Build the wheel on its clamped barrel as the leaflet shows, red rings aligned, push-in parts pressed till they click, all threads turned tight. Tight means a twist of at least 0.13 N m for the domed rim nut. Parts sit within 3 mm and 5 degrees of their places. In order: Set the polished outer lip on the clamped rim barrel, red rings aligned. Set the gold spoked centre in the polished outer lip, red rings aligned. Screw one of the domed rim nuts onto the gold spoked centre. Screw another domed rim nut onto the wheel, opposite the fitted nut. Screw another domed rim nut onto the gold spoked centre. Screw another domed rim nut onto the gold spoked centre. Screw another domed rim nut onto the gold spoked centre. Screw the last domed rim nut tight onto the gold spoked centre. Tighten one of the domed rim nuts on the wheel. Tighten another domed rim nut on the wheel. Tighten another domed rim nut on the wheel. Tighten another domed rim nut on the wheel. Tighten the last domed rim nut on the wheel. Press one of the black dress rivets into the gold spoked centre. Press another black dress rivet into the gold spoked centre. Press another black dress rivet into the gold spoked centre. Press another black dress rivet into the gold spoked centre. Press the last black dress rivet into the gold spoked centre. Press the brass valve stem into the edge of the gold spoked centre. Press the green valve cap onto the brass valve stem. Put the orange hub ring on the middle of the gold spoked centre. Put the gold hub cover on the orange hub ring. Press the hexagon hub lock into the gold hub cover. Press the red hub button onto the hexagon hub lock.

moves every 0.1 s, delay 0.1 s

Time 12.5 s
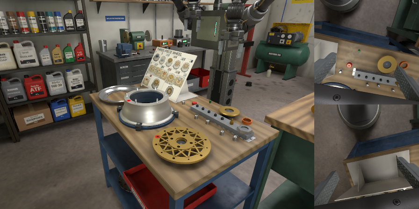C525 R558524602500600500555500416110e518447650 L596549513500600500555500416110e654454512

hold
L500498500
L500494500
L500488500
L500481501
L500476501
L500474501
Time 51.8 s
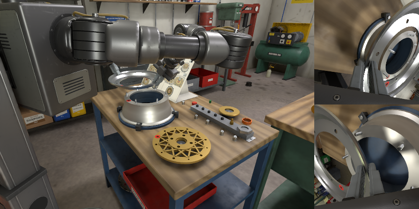C525 R496576475453582534567558454010e554521392 L443576512547582466567442453010e354495526

R516504453499511501500 L535503473501512500500e544499491
R514505462499507501500 L528505476501508499500e534502492
R512506471498504500500 L521505480501505499500
R508504481498502500500 L513503487
R504504488 L508502492501502500500
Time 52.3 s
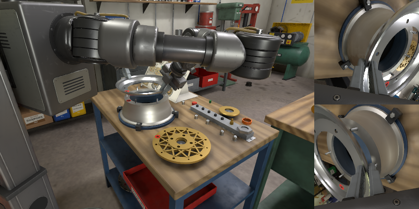C525 R505577452461581543556558442010e555519365 L461578499539582457556442441010e374496522

R501502494 L503501496
R500501497499500500500 L501500499
R500500499499500500500
R499500500
hold
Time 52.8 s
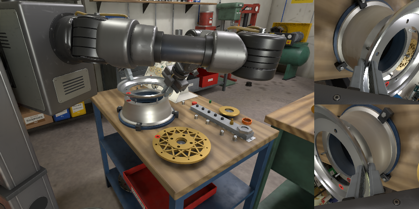C525 R507579448461581543555558440010e555519360 L464579496538582457555442439010e377497521

hold
R500501499498500500500 L500500500
R500503499 L500502499
R499506499 L499505499
R499507499 L499506499
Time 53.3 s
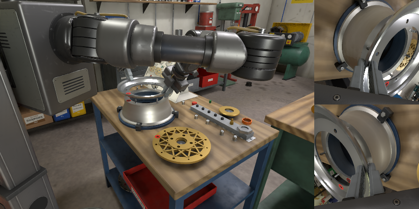C525 R507580448461582543555558440010e555519361 L464579496538582457555442439010e377497521

R499508499 L499507500501500500500
R500508499 L500507500
R500508499 L500507500
R500505500 L500505500
hold
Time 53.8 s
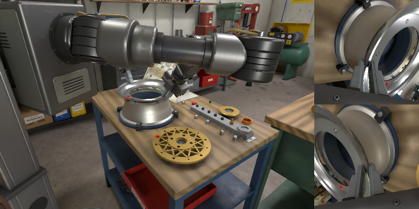C525 R507583448461582543555558440010e555521361 L464583496538582457555443439010e378500522

R499500500
R499500499
hold
R500500499
hold
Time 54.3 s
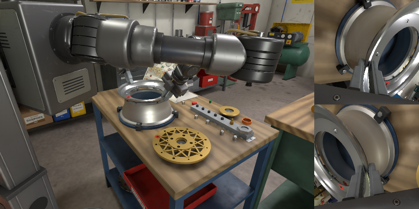C525 R507584448461582543555558440010e555521361 L464584496538582457555443439010e378500522

hold
R499501500 L499501500
R499503500 L499503500
R500506499 L499506500
R500508499 L500507500
R500507499 L500507500
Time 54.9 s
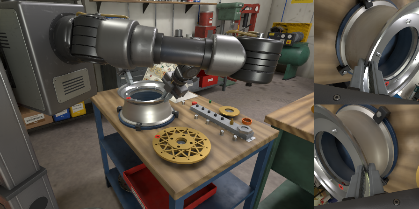C525 R507586448461582542555558440010e555522361 L464585496538582457555442439010e378501522

R500506500500500500517 L500506500501500500517
hold
hold
hold
hold
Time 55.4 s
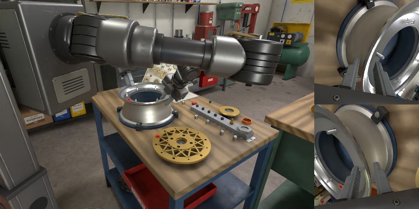C525 R507588448461581543555558440026e555523361 L464587496538582457555443439027e379503522

hold
hold
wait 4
R501496498 L498496502
R503492495 L496492504
R507485491499500500500 L493485507500499501500
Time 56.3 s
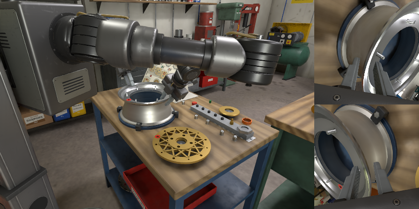C525 R507588448461582542555558440027e555522361 L464587496538582457555443439027e378502522

R509481486498500499500 L490479509500497502500
R512483478496500496500 L488474512499493504500
R512490468493500493473 L486474513499489506540
R513503460489500490500 L485477512499484509540
R514516454487499488500 L485480511498480512540e490479498
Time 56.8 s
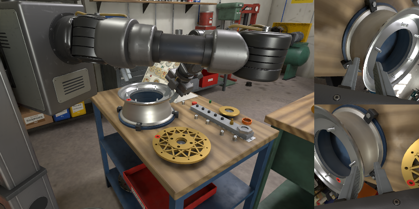C525 R512581439465586538557552437026e554517354 L459577501537584460563445444027e373495523

R514528451485499486500 L486482511496478513540e493480497
R514532450484500485500 L486482511495478513540e492484498
R514534450483500485500 L485482511494478513540e491487499
R513533452484500486500 L484483510493478513534
R511531460487500488500 L484482510492478512500
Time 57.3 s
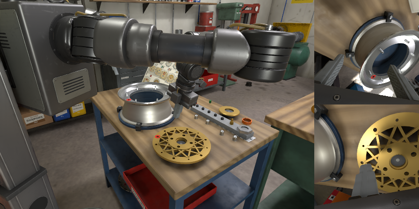C525 R518593416486598516566521428000e553517351 L451568506532589467588459475090e368487522

R508527469490500490500 L485483509492479511500
R505520481493500494500 L486482509491479510500
R502513490496500497500e501503507 L486482508490479509500
R501506497 L486482509489479507500
R500502499 L486482508488480506500
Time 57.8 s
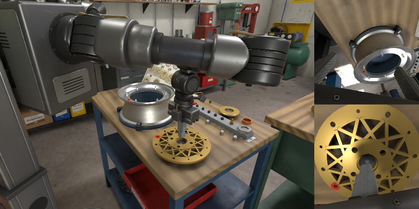C525 R522604402499600500567501426000e554521353 L444559511529589465596475515110e362483522

L486481508488480505500
L487481508488481505500
L487481509487481504500
L488481508487482502500
L489483507488483500500
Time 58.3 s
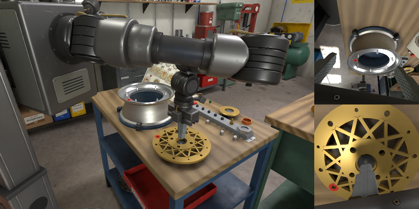C525 R522605402500600500567500426000e554521353 L438549515534584458586491550110e352484524

L490485507490485500500
L493489505493490500500
L496493503495494500500
L499497501498497499500
hold
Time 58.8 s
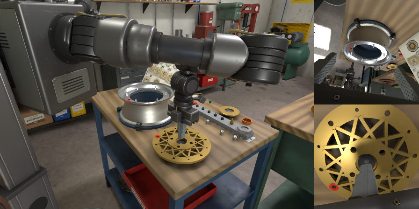C525 R522605402500600500567500426000e554521353 L433543518543577454573500569110e343487525

hold
hold
hold
R500503501
R500507501
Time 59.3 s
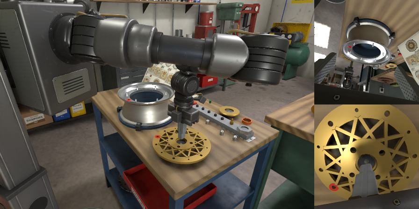C525 R522605402500600500567500426000e554521354 L433543518545577454572500569110e342488525

R500511501500500499500
R500513500
R500512500
R500509499500500500538
R500506500
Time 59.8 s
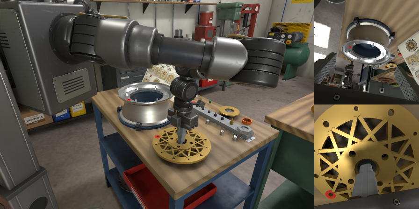C525 R522610402500600500567500426000e554523355 L433543519544577454572500569110e342488525

R500503500
hold
L500500500
hold
hold
hold
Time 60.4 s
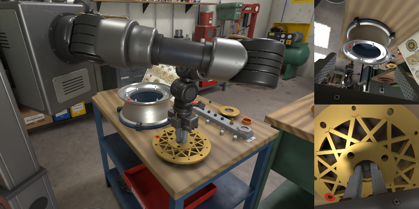C525 R522611402500600500567500426017e554524355 L433543518544577454572500569110e342488525

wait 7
R500496500500499500500
R500490501
R500478504500497500500
R498468507500496500500e503484506
R497463511501493500500e504477509
R497464514500492500500e504473514 Le500496499
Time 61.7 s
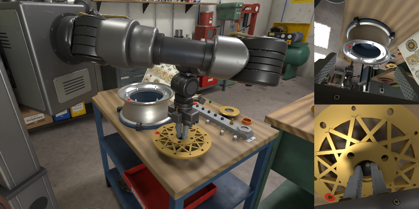C525 R522605403500600500569500428017e554521356 L434543518544577454572500569110e342488525

R498467514500491500500e503470516 Le500497499
R498472513500493500500e502464517 Le500499500
R499477511500494500500e500458515
R498479510500494500500e498456515
R498479510500494499500e497458514
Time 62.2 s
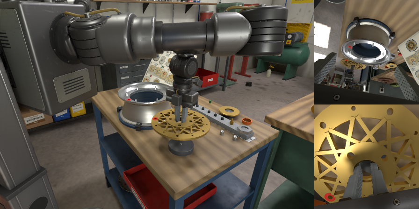C525 R521591409500600500578500437017e555505363 L434543518544577454572500569110e342487525

R497477515500492499500e495463519
R496474524500489500500e494468525
R493477535500487500500
R490485542501486500500
R487492545500486500500
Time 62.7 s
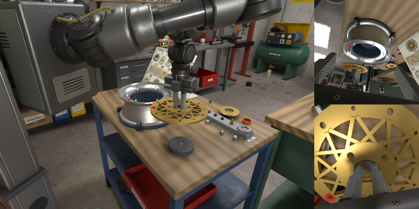C525 R520581419500600500587500451017e553488375 L433543518544577454572500569110e342487525

R485495547500486500500
R481496546500486500500
R478497544501486500500e483490550
R475497542501487499500e480489549
R472497541501487500500e478491547
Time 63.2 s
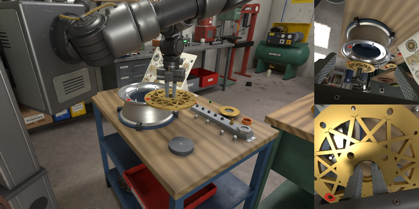C525 R512580441500600499596500473017e547482401 L433543519544577454572500569110e342487525

R469497539500486500500
R468497537500486500500
R466497535501486500500
R465498533501487500500
R467499529501488500500
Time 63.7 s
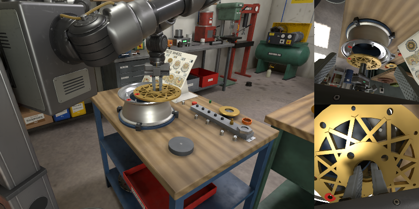C525 R499580459500600499600500494017e536480424 L433543519544577454572500569110e342487525

R472501524500490500500e475498529
R480502516500493500500
R489502509500496500500
R495501504501498500500
hold
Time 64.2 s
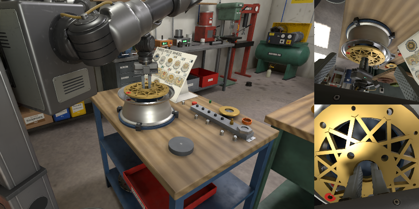C525 R485582472500600499599500512017e525481437 L433543519544577454572500569110e342487525

hold
hold
hold
hold
hold
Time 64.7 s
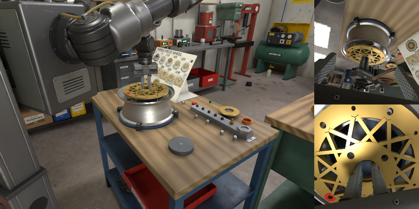C525 R485582472500600500599500513017e525481437 L433543519544577454572500569110e342487525

hold
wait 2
R499498500500501500500
R499501500
R500504499500502500500
R500507499
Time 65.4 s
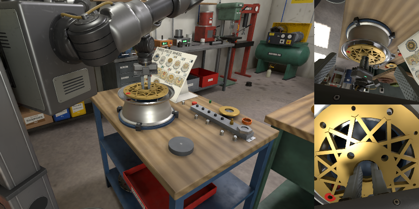C525 R485583472500600500599500512017e525482438 L433543519544577454572500569110e342487525

R500506499
R499504500
hold
hold
hold
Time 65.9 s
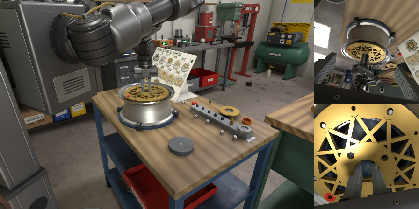C525 R485586472500600500599500511017e525484439 L433543519544577454572500569110e342487525

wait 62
R500498499
R500499499
R500501499
R499502500
R499502500500500500491
R499500500500500500491
R500498500500500500491
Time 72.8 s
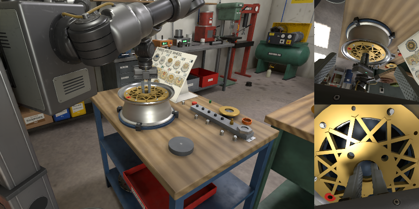C525 R485588472500600500599500511017e525486439 L433543519544577454572500569110e342487525

R498497500500500500497
hold
hold
hold
hold
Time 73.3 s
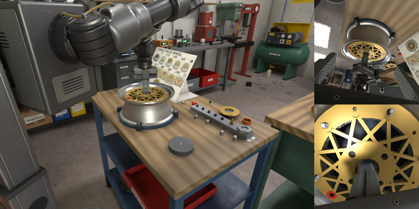C525 R485587472500600500599500511003e525485439 L433543518545577454572500569110e342487525

R500499499
R500493499
R501487500
R507481499500498500500
R515478497500495500529
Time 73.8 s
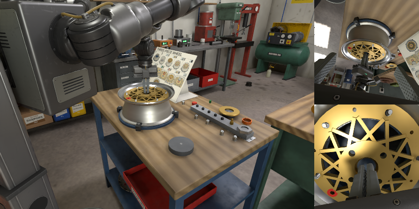C525 R485585472500600500599500511003e525484438 L433543518544577454572500569110e342487525

R528480494500491500500
R540486492500488500500e520488470
R551494490500485500500e524494466
R556499490500483500500e527505465
R559502489500482500500e529514464
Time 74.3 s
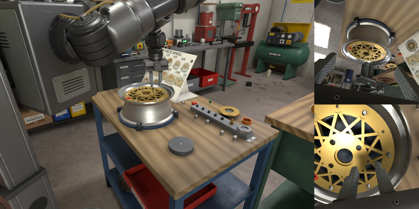C525 R500577469500600500596500526032e533478426 L433543518545577454572500569110e342487525

R559504489500482500500
R556508490500482500500e521516471
R551515491500482499500e518520477
R545526491500482499500
R540535493500482499500e512527489
